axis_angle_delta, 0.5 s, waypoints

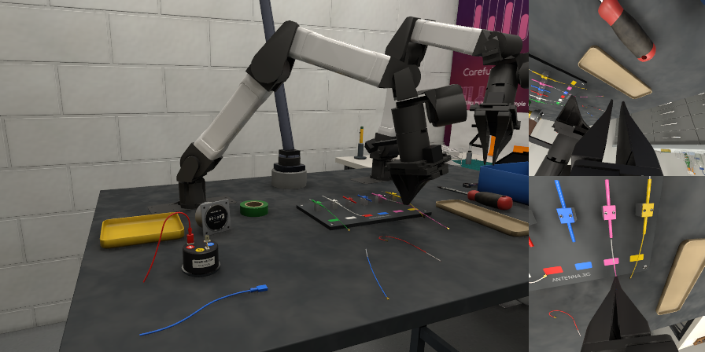R 352 71 39, 14 20 -97, -5 98 19, 0. L 398 269 115, 21 -47 -86, 92 38 1, 13. Camera 859 -524 252, -87 45 -22, 46 89 0

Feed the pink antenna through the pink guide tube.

right position: -0.5 0.0 -0.1; rotation: 0.01 -0.35 -0.94 0.9
left position: 0.0 0.0 0.0; rotation: 0.28 0.49 0.83 0.1
